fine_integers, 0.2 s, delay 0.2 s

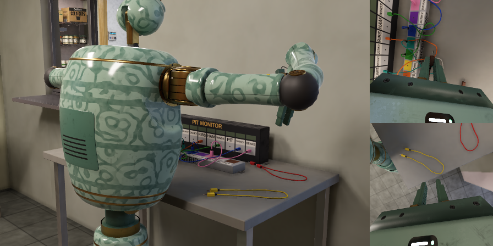R 371 -364 1085, 6 29 -96, 98 -22 -1, 23. L 410 307 975, 34 -37 -87, -92 5 -38, 11. Base. Camera -782 -1025 1311, 72 68 -18, 69 -73 0
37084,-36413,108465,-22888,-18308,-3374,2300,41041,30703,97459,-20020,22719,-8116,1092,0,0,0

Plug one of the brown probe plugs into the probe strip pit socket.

37078,-36428,108461,-22911,-18281,-3362,2300,42589,23016,100506,-16043,23288,-7852,3,17,-3,-3
